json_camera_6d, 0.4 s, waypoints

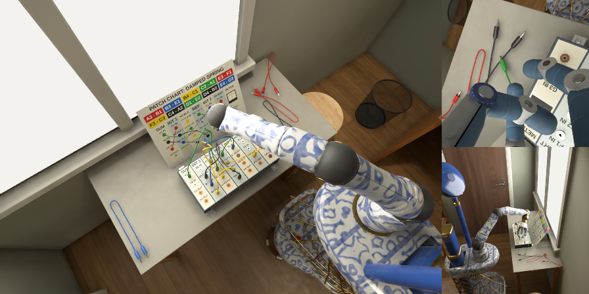R 173 -42 923, 70 18 69, -64 59 49, 26, tips 0 28 102, 15 9 146, -15 9 146. Base. Camera 995, 1 -37 -93
{"arm": {"position": [0.173, -0.042, 0.923], "rotation": [0.322, 0.787, -0.527, -0.640, 0.591, 0.491], "gripper": 0.026, "thumb": [0.000, 0.028, 0.102], "index": [0.015, 0.009, 0.146], "middle": [-0.015, 0.009, 0.146]}, "base": [0.000, 0.000, 0.000]}

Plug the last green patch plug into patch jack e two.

{"arm": {"position": [0.190, -0.076, 0.946], "rotation": [0.224, 0.863, -0.452, -0.726, 0.457, 0.513], "gripper": 0.026, "thumb": [0.000, 0.028, 0.102], "index": [0.015, 0.009, 0.146], "middle": [-0.015, 0.009, 0.146]}, "base": [0.000, 0.000, 0.000]}
